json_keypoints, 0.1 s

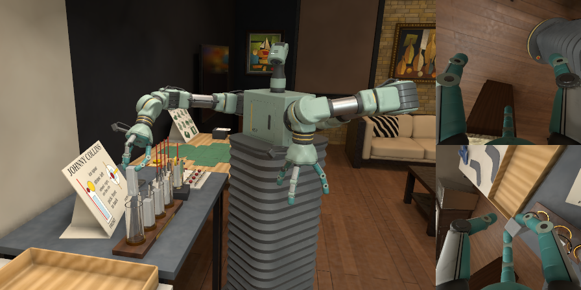R 696 39 300, 50 49 -71, -52 -49 -71, 35, tips 0 -31 147, 21 11 150, -19 10 149. L 320 440 271, 0 0 -100, 0 -100 0, 142, tips 0 82 147, 71 -41 147, -71 -41 147. Base. Camera 1048 1115 670, -52 -81 -26, -84 54 1
{"right": {"points": [635.1, -20.8, 384.9, 709.8, 51.9, 319.2, 681.3, 25.2, 280.4], "thumb": [0.0, -31.2, 146.9], "index": [21.1, 10.9, 149.8], "middle": [-19.3, 9.7, 149.4]}, "left": {"points": [320.4, 440.1, 391.3, 320.1, 358.9, 271.5, 320.1, 521.0, 271.1], "thumb": [0.0, 82.0, 146.6], "index": [71.1, -41.0, 146.5], "middle": [-71.1, -41.1, 146.5]}, "base": [0.0, 0.0, 0.000]}

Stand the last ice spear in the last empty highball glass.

{"right": {"points": [641.2, -3.3, 379.0, 710.8, 66.7, 307.9, 690.3, 46.8, 279.6], "thumb": [0.0, -31.1, 146.4], "index": [15.3, 9.1, 147.9], "middle": [-13.8, 8.7, 147.9]}, "left": {"points": [320.2, 439.7, 391.5, 320.0, 358.4, 271.6, 320.0, 520.5, 271.3]}}
